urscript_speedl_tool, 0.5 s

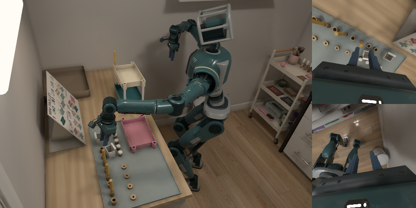R 167 826 1629, -1 100 0, -25 0 97, 34. L -195 878 818, -17 98 -11, -55 -1 83, 28. Base. Camera 1049, 4 61 79, 100 -7 0

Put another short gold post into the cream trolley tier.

speedl(in_tool([0.000, 0.000, 0.000, 0.00, 0.00, 0.00]), a=5) # right
rq_move(176) # right
speedl(in_tool([0.005, -0.019, 0.037, 0.00, -0.01, -0.04]), a=5) # left
rq_move(190) # left
set_base([0.000, 0.000, 0.000])
